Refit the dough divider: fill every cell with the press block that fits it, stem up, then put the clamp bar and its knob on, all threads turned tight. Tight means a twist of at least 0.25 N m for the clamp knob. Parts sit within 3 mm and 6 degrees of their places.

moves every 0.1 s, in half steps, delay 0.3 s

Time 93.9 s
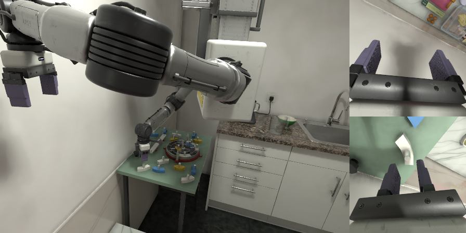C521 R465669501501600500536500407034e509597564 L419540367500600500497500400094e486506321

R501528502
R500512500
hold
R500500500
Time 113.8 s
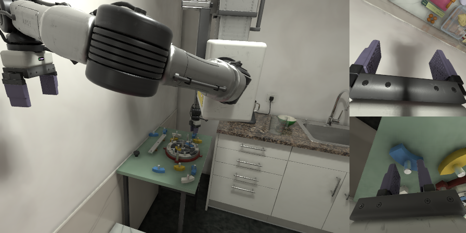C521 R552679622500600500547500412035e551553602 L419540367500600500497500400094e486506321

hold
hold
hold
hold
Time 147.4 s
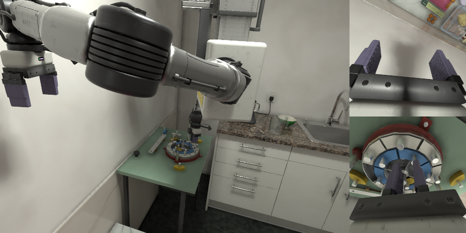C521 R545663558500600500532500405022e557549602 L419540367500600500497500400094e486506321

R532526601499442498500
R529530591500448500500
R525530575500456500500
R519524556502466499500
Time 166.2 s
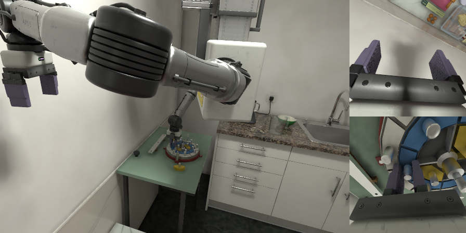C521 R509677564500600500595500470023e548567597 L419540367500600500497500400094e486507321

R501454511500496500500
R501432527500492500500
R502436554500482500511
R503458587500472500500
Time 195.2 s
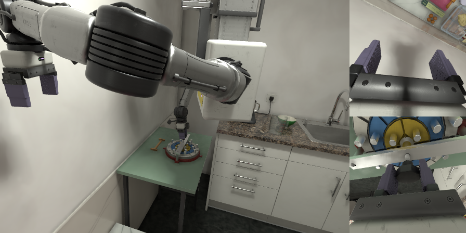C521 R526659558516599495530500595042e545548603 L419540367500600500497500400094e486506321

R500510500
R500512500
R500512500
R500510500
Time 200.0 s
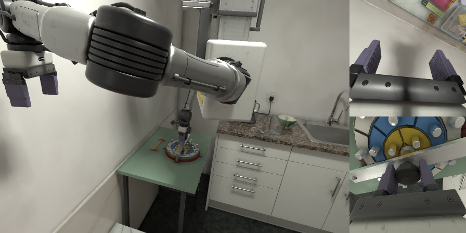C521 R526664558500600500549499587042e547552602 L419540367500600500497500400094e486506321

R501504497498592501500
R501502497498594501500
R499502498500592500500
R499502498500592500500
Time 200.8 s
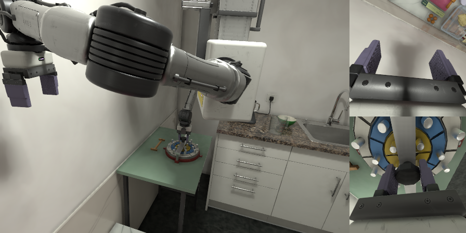C521 R526664558501600500596499472042e550553602 L420540367500600500497500400094e486506321

R499504498501592502500
R499504498501594502500
R499502498501592502500
R499502498501592502500
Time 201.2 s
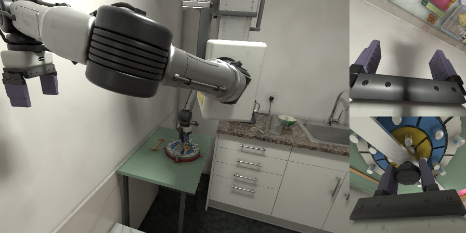C521 R527664558500600500557499418042e552554601 L419540367500600500497500400094e486506321

R499502498500592500500
R499502498500592500500
R499502498500592500500
R499502498500592500500
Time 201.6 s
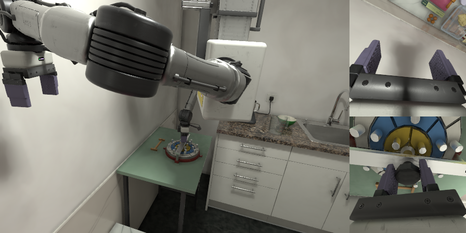C521 R527664558500600500494500400042e555554601 L419540367500600500497500400094e486506321

R499502498500594500500
R499502498500592500500
R499502498500594500500
R499502498500592500500
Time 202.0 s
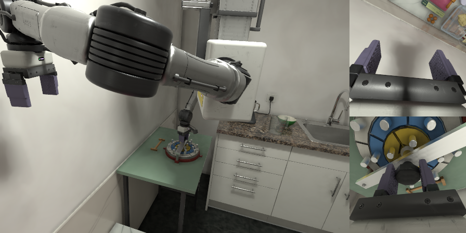C521 R526664558500600500433500425042e559556600 L420540367500600500497500400094e486506321

R500502500500592500500
R500502500500592500500
R500502500500592500500
R500502500500582500500
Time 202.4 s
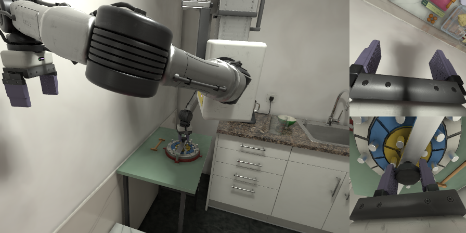C521 R526664558500600500401500483042e565558598 L419540367500600500497500400094e486506321

R500502500500566500500
R500502500500540500500
hold
hold
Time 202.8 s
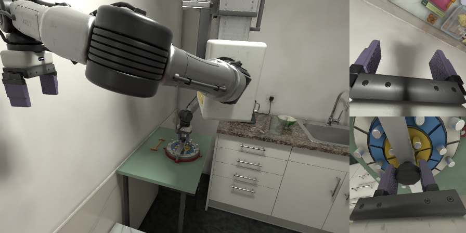C521 R526664558500600500410500544042e574562594 L419540367500600500497500400094e486506321

R500502500500500500510
hold
hold
hold
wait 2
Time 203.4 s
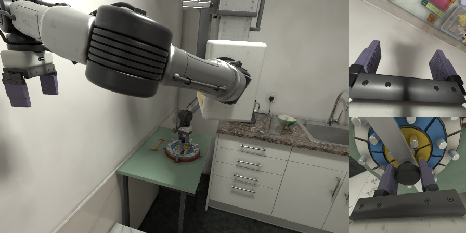C521 R526664558500600500416500554042e578564591 L419540367500600500497500400094e486506321

R500500500500496500500
R500500500500468500500
R500500500500434500500e455476526
R498500501500408500500
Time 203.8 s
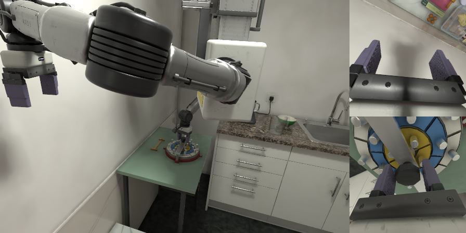C521 R526665558500600500416500554052e578565591 L419540367500600500497500400094e486506321

R498500501502394499500
R500500500502388499500
R500500500499386498500
R500500500499386498500
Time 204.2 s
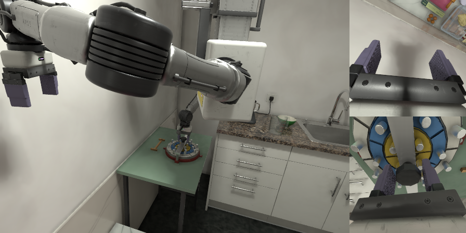C521 R526665558500600500401499516052e571561595 L419540367500600500497500400094e486506321

R500500500500386500500
R502500499500388500500
R500500500502386499500
R498498501502386499500
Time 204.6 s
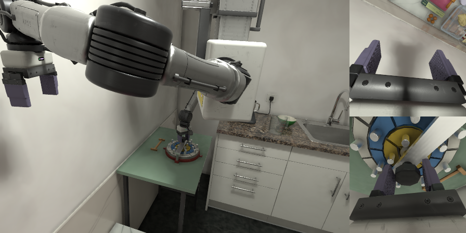C521 R526665558500600501421500439052e561557599 L419540367500600500497500400094e486506321

R500500500500386500500
R500500500500386500500
R500500500502386499500
R499500498502386499500
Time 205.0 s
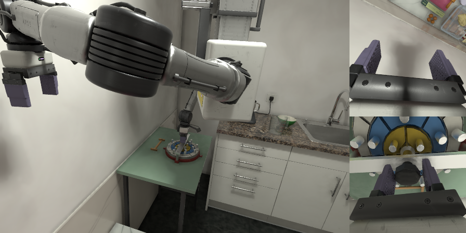C521 R526665558499600501491501400052e556555600 L419540367500600500497500400094e486506321

R500500500500388500500
R500500500499388498500
R500500500502386499500
R500500500502386499500
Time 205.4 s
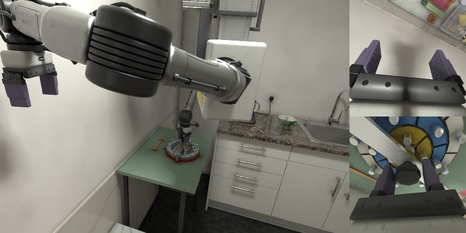C521 R526665558499600501568501426052e553554601 L419540367500600500497500400094e486506321

R500500500500386500500
R498500501500386500500
R500500500500386500500
R502500499500386500500
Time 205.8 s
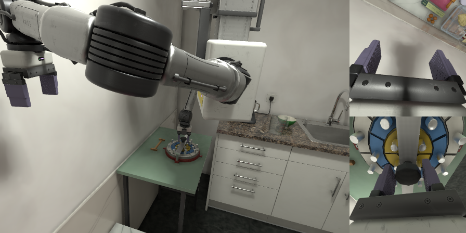C521 R526665558499600500600501499052e550554601 L419540367500600500497500400094e486506321

R500500500502386499500
R500500500502386499500
R499500498500388500500
R500500500500406500500
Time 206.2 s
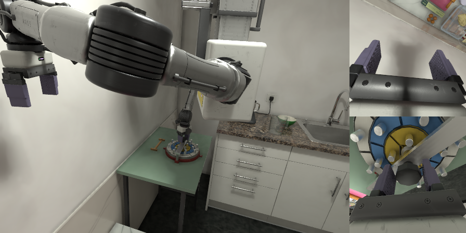C521 R526665558499600500568501573052e548553602 L419540367500600500497500400094e486506321

R501500502500426500460
R500500500500458500460
R500500500500484500460
R500500500500498500460
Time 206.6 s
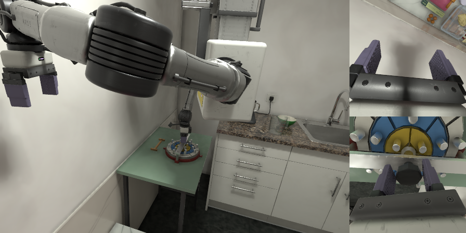C521 R526665558499600500497500600052e546553602 L419540367500600500497500400094e486506321

R499500498500502500490
R499500498500500500490
R499500498500500500490
hold
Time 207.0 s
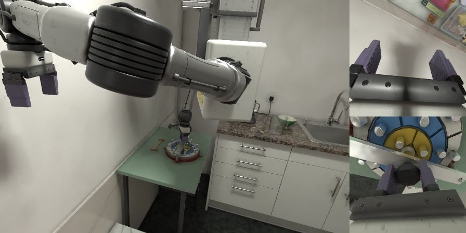C521 R526665558499600500478500598042e546552602 L419540367500600500497500400094e486506321

hold
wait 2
R499500498500534500500
R499500498500568500500
R499500498500592500500
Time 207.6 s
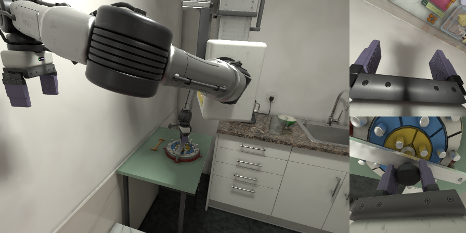C521 R526665558500600500478500598042e546552602 L420540367500600500497500400094e486506321

R499500498498604501500
R501500497498610501500
R501500497498610501500
R499500498498610501500
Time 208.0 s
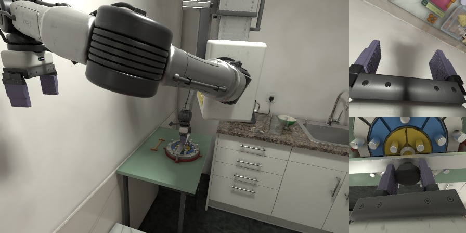C521 R526665558500600500528500596042e547553602 L420540367500600500497500400094e486506321

R499500498498610501500
R499500498498610501500
R499500498499610503500
R499500498499608503500
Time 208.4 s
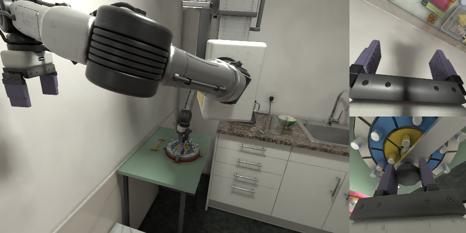C521 R526665558500600500588500547042e549553602 L420540367500600500497500400094e486506321

R499498498499610503500
R499498498499610503500
R499498498499610503500
R499498498499608503500
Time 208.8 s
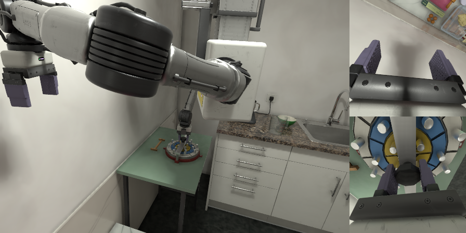C521 R526665558500600501596500470042e551554601 L419540367500600500497500400094e486506321

R499498498501608502500
R499498498501610502500
R499498498501610502500
R497498499501610502500
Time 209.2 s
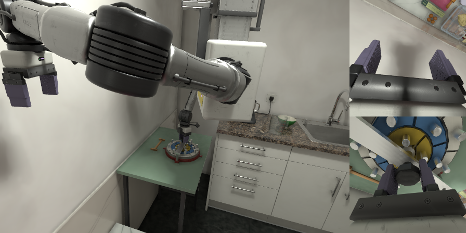C521 R527665558500600500546500411042e553554601 L419540367500600500497500400094e486506321

R497498499501610502500
R497498499501610502500
R497498499501610502500
R499498498501610502500e524508494
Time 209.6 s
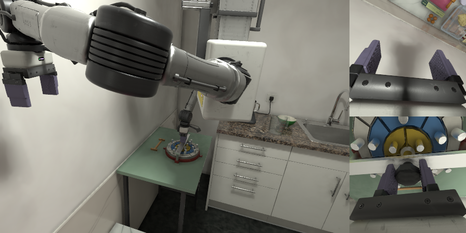C521 R527665558500600500469500405042e557556600 L420540367500600500497500400094e486506321

R499498498500608500500
R500498500500608500500
R500498500500610500500
R500498500500610500500
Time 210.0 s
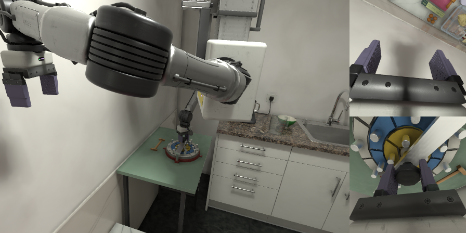C521 R526665558500600500410500456042e562558599 L420540367500600500497500400094e486506321

R499498498498606501500e571534464
R499498498498590501500e591546445
R500498500500568500500e595554431
R500498500500538500500
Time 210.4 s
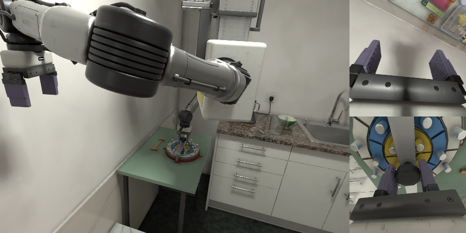C521 R526665558500600500405500533042e571561595 L419540367500600500497500400094e486506321

Re527514479
hold
hold
R500498500500500500510
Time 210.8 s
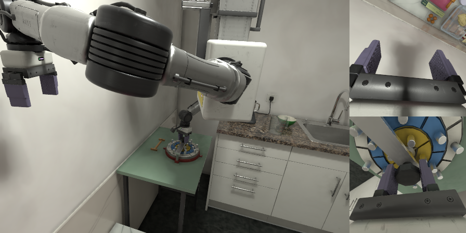C521 R526665558500600500427500568042e587571584 L420540367500600500497500400094e486506321

hold
hold
hold
R502498499500494500500
R500500500500464500500e499498503
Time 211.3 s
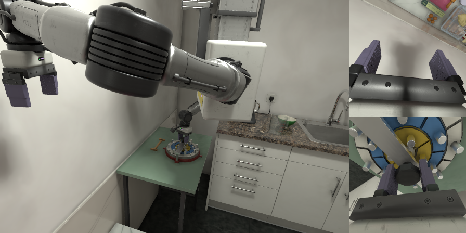C521 R526665558500600500427500568044e588571583 L419540367500600500497500400094e486506321

R500500500500432500500
R500500500500406500500
R498498501500392500500
R498500501500386500500
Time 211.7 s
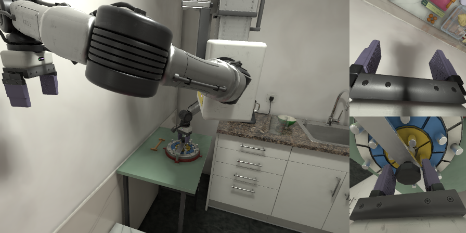C521 R526665558500600500420500560052e587571584 L419540367500600500497500400094e486506321

R500500500500386500500
R500500500500386500500
R500498500502384499500
R500500500501386497500
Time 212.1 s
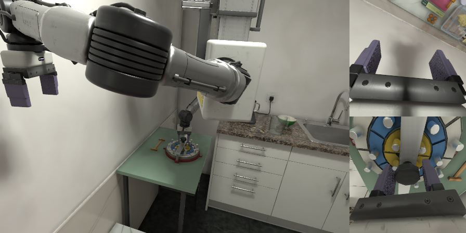C521 R526665558500600501400500490052e575564593 L419540367500600500497500400094e486506321

R500500500499386498500
R501500502500388500500
R500500500500386500500
R499500498502386499500
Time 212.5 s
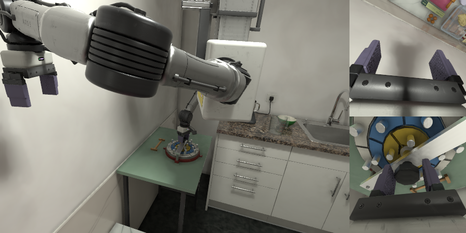C521 R526665558500600501441501419052e564558598 L419540367500600500497500400094e486506321

R498500501502386499500
R500500500500386500500
R500500500499386498500
R500498500502384499500
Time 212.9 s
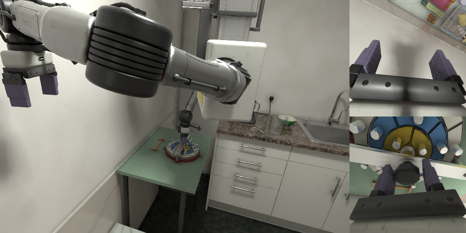C521 R526665558499600501519501402052e557556600 L419540367500600500497500400094e486506321

R500498500500384500500
R502500499500386500500
R500500500500386500500
R500500500502386499500
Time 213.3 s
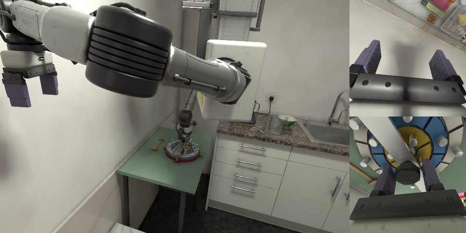C521 R526665558499600501586501448052e553554601 L419540367500600500497500400094e486506321

R498500501502388499500
R500500500500406500500
R500500500500428500460
R500502500500460500460
